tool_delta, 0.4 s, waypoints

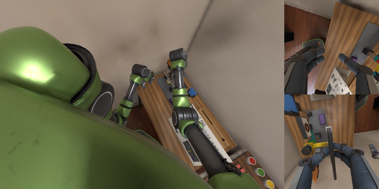R 247 666 478, -8 100 0, -93 -8 -36, 3, tips 0 -9 144, 12 10 146, -12 11 146. L 40 735 442, -2 100 -3, 82 3 57, 35, tips 0 27 145, 12 -26 146, -12 -26 147. Base. Camera 1029, 0 90 43, 100 0 0

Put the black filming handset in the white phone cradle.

R500498514500500500497t500520490i500479490m500480489 L500500500500500500501t500500500i500500500m500500500 B500500500
